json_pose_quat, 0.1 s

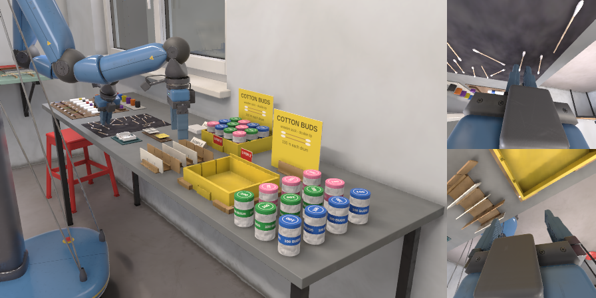R 483 -416 162, 0 0 -100, 0 -100 0, 94. L 283 257 32, -16 39 -91, -93 -38 0, 13. Base. Camera 275 -1599 511, 26 91 -32, 96 -28 -1
{"right": {"position": [0.483, -0.416, 0.162], "rotation": [0.000, -1.000, 0.000, 0.000], "gripper": 0.094}, "left": {"position": [0.283, 0.257, 0.032], "rotation": [0.120, -0.810, 0.544, 0.181], "gripper": 0.013}, "base": [0.000, 0.000, 0.000]}

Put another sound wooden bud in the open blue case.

{"left": {"position": [0.282, 0.261, 0.023], "rotation": [0.122, -0.810, 0.544, 0.181]}}
